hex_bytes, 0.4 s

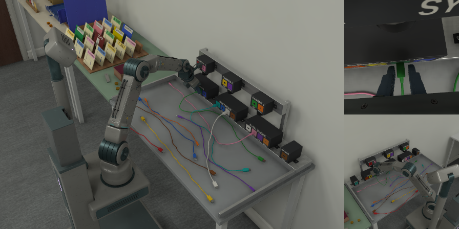R 119 1212 1773, 40 88 25, 53 0 -85, 23. Base. Camera 1279, -1 62 79, 100 2 0

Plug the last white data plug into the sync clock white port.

8047FC79B800800800CB97FC8007FF
